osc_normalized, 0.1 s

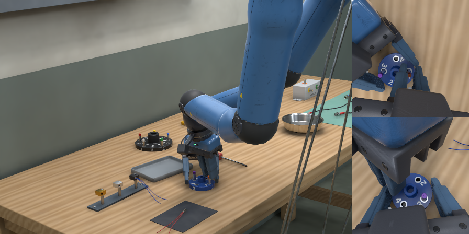R 427 -61 23, -42 64 -64, 84 55 -1, 74. L 399 -61 46, -7 -25 -97, -97 25 1, 14. Base. Camera -376 1274 685, 53 -80 -29, -84 -54 -3

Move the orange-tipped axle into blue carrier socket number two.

[0.000, 0.000, 0.000, 0.000, 0.000, 0.000, -0.28, 0.000, 0.000, 0.000, 0.000, 0.000, 0.000, 0.99, 0.000, 0.000, 0.000]
